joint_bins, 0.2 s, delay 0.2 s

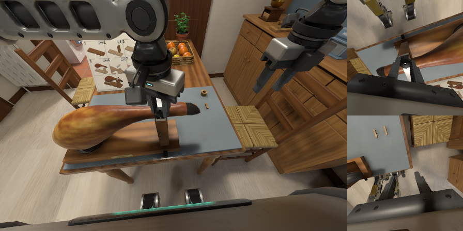R joints 98 71 -79 119 101 -105 48, 360 -300 1044, 0 0 -100, 3 -100 0, 50. L joints 103 19 -89 115 103 -90 66, 322 12 1017, 0 0 -100, 49 87 0, 26. Torso joints 403. Base. Head -5 53. Camera 114 -7 1267, 60 -5 -80, -9 -100 0

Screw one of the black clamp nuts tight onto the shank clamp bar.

128 128 128 128 128 128 128 116 122 128 134 128 125 122 38 47 128 128 128 128 128 128
